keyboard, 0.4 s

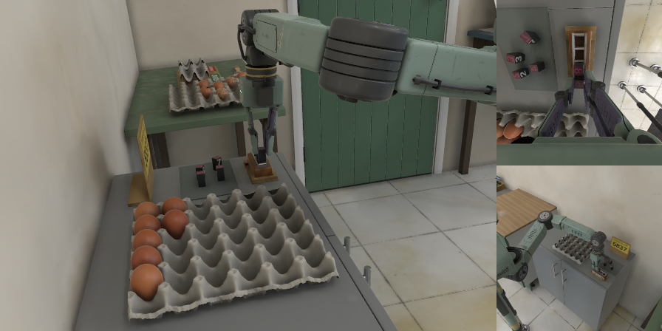R -2 357 905, -7 100 -1, 98 7 16, 16. Base. Camera 435, -4 41 91, 100 9 0

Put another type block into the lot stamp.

> f7 s1 x3
